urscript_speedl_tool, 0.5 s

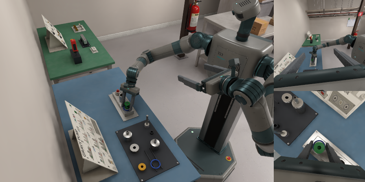R -79 1016 1005, -18 94 -28, -85 0 53, 56. L 238 499 697, -43 31 85, 88 -9 47, 128. Base. Camera 1076, 0 65 76, 100 1 0

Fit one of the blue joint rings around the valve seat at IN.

speedl(in_tool([0.000, -0.001, 0.005, 0.00, 0.00, 0.00]), a=5) # right
rq_move(117) # right
speedl(in_tool([0.000, 0.000, 0.000, 0.00, 0.00, 0.00]), a=5) # left
rq_move(0) # left
set_base([0.000, 0.000, 0.000])
